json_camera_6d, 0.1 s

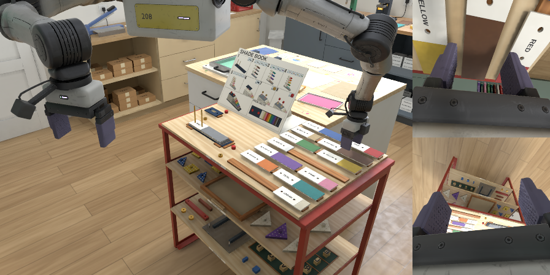R -235 -8 655, 3 86 51, -94 -15 31, 94. L 551 20 1295, 2 86 51, 78 -33 53, 61. Base. Camera 757, -3 -86 -51
{"right": {"position": [-0.235, -0.008, 0.655], "rotation": [-0.341, 0.484, -0.806, -0.940, -0.152, 0.306], "gripper": 0.094}, "left": {"position": [0.551, 0.020, 1.295], "rotation": [-0.619, -0.387, 0.683, 0.785, -0.328, 0.526], "gripper": 0.061}, "base": [0.000, 0.000, 0.000]}

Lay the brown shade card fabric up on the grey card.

{"right": {"position": [-0.235, -0.008, 0.655], "rotation": [-0.341, 0.484, -0.806, -0.940, -0.152, 0.306], "gripper": 0.094}, "left": {"position": [0.551, 0.023, 1.298], "rotation": [-0.612, -0.390, 0.688, 0.790, -0.325, 0.520], "gripper": 0.067}, "base": [0.000, 0.000, 0.000]}
